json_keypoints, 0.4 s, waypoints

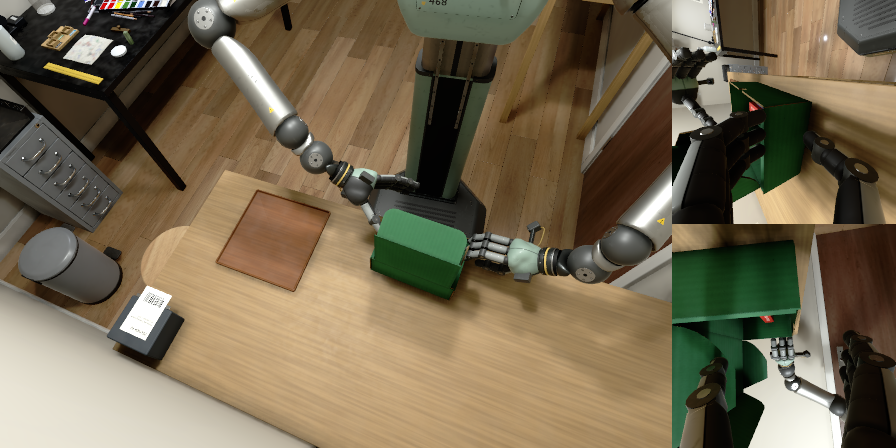R 439 -56 949, 13 87 -48, -99 15 1, 126, tips 0 -76 145, 23 74 147, 0 74 147, -23 74 147. L 480 148 882, -11 -83 -55, 9 55 -83, 42, tips 0 31 145, 23 -29 146, 0 -29 146, -23 -29 147. Base. Camera 915 12 1774, -43 -22 -88, -29 95 -9
{"right": {"points": [424.0, -159.8, 1006.4, 511.6, -66.6, 948.3, 367.2, -44.8, 949.0], "thumb": [0.0, -75.7, 145.1], "index": [23.0, 73.7, 146.8], "middle": [0.0, 74.3, 146.6], "ring": [-23.0, 74.3, 146.7]}, "left": {"points": [493.7, 246.6, 948.5, 482.8, 164.6, 856.1, 477.5, 130.5, 908.0], "thumb": [0.0, 31.3, 144.5], "index": [23.0, -28.8, 146.4], "middle": [0.0, -28.8, 146.4], "ring": [-23.0, -28.7, 146.5]}, "base": [0.0, 0.0, 0.000]}

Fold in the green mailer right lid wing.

{"right": {"points": [458.4, -138.4, 1005.9, 544.7, -44.1, 947.7, 400.0, -24.2, 948.7], "thumb": [0.0, -71.5, 146.2], "index": [23.0, 73.7, 146.9], "middle": [0.0, 73.7, 146.7], "ring": [-23.0, 73.8, 146.9]}, "left": {"points": [490.7, 245.7, 941.2, 479.2, 161.6, 853.0, 475.5, 134.5, 892.4], "thumb": [0.0, 30.9, 144.4], "index": [23.0, -19.0, 144.6], "middle": [0.0, -19.6, 145.1], "ring": [-23.0, -21.3, 145.6]}, "base": [0.1, 0.1, 0.000]}
